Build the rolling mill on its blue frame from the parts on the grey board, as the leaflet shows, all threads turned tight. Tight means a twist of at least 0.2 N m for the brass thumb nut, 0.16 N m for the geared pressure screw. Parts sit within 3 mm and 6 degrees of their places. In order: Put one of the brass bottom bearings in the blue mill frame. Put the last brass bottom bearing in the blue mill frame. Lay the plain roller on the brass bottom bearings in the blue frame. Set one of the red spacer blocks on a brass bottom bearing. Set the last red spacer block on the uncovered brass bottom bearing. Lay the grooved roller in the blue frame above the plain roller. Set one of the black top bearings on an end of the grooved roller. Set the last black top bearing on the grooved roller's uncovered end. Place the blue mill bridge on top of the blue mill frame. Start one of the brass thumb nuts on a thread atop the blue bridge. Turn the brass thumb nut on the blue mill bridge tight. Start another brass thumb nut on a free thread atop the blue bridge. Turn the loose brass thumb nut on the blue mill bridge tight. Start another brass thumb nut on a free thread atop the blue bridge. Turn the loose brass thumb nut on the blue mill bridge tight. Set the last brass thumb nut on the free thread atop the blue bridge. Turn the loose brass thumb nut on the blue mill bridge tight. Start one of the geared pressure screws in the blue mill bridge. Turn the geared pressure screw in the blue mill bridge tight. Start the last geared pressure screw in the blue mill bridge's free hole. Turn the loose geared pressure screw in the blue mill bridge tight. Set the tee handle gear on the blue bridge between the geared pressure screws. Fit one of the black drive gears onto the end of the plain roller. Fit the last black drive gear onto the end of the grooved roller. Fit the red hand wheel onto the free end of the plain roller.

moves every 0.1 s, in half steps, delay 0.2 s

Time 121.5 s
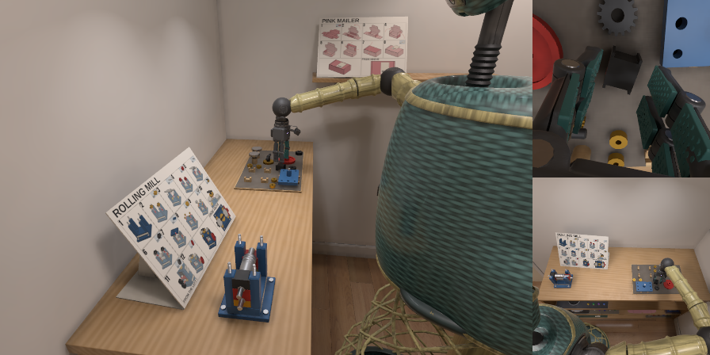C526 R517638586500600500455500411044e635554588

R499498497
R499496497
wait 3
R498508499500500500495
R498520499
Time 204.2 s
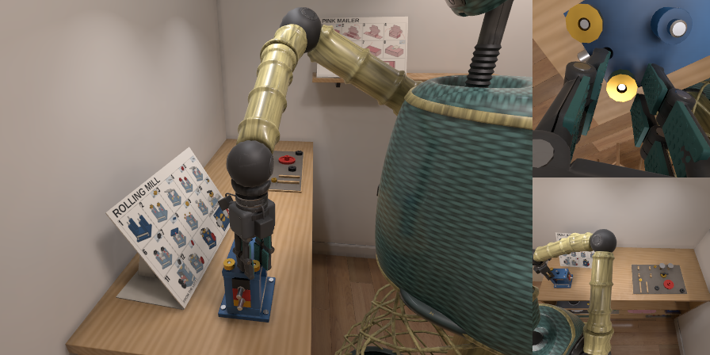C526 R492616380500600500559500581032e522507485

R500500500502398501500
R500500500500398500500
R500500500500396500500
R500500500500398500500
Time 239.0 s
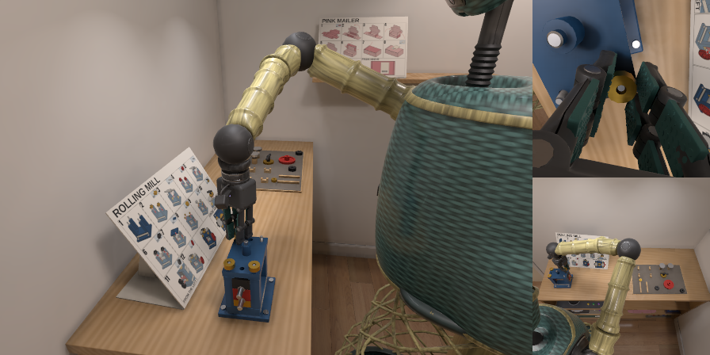C526 R482616408501600500443500582021e527515511

R499498497500602500500
R499498497500602500500
R499498497500604500500
R499498497500604500500
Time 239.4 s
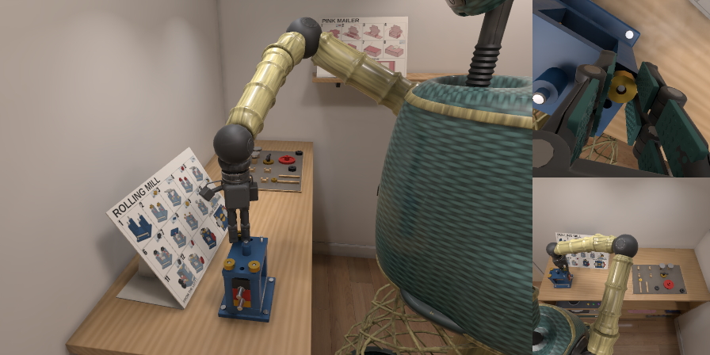C526 R482616408501600500519500598021e530505505

R499498497500604500500
R499498497500604500500
R499498497500602500500
R499498497500602500500
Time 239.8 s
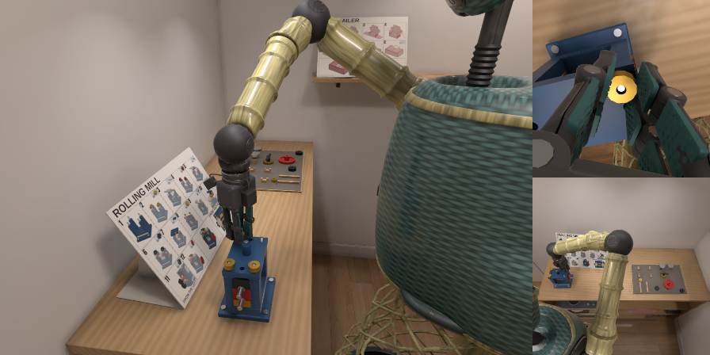C526 R482616408501600500577500563021e534494495

R500498496500604500500
R500498496502602501500e529444425
R500498496502584501500
R500496496500560500500
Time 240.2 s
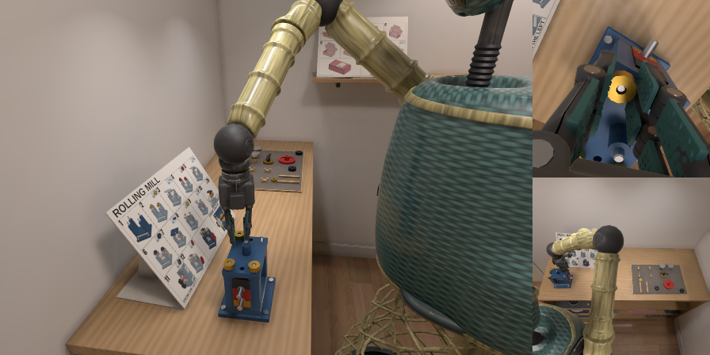C526 R482616408500600500598500481021e539482482

R499496497500532500500
R499496497500512500500
hold
hold
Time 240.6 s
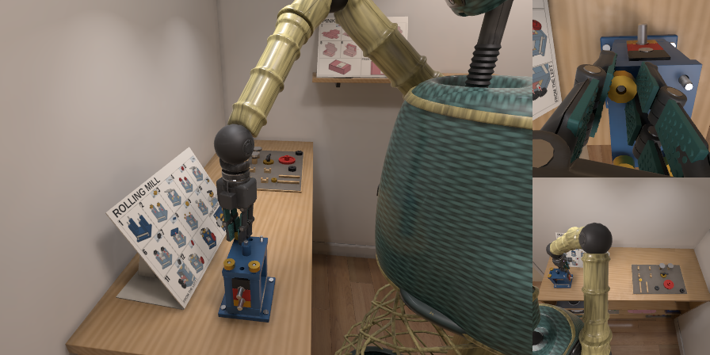C526 R482616408500600500588500453021e542478476

R500496496500498500511
hold
hold
hold
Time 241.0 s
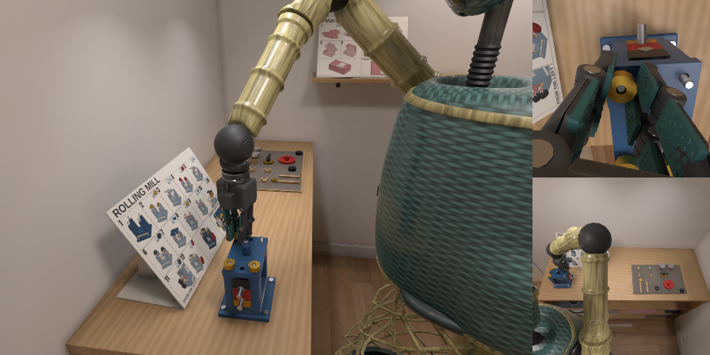C526 R482616407500600500588500453030e542478475

R499500502500490500500
R499500502500470500500
R500500500500444500500
R502502501500418500500
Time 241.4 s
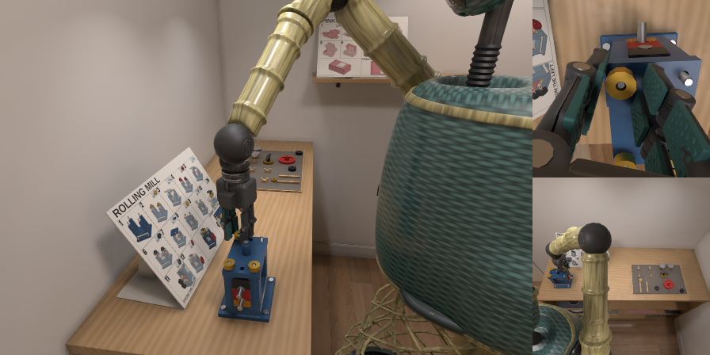C526 R482616407500600500593500463032e541480478

R502502501500402500500
R499500502500398500500
R500500500500398500500e477550553
R500500500500398500500
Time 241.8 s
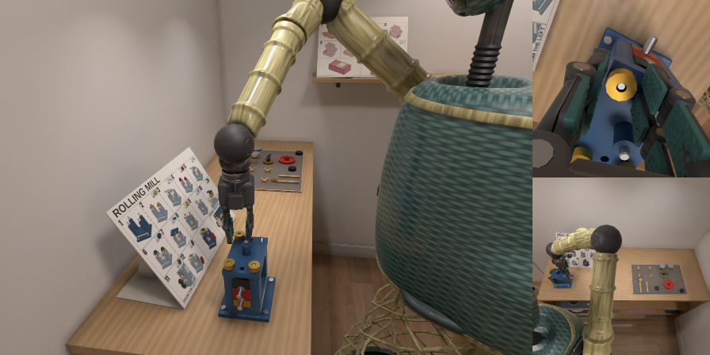C526 R482616408500600500595500531032e535490492

R501500498500398500500
R500502500500398500500
R500502500500398500500
R500500500500398500500
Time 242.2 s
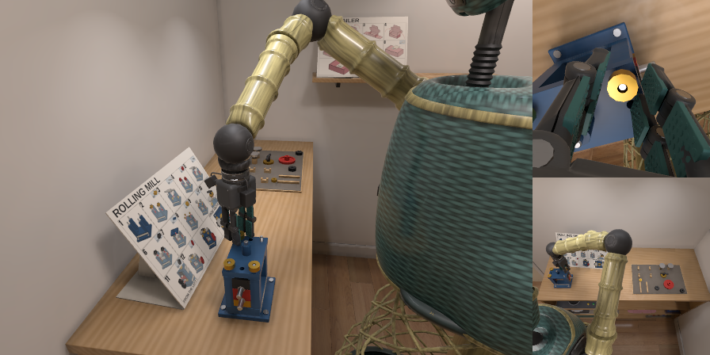C526 R482616407501600500545500589032e531501502

R500500500500398500500
R502500501500398500500
R502500501500398500500
R501500498500398500500
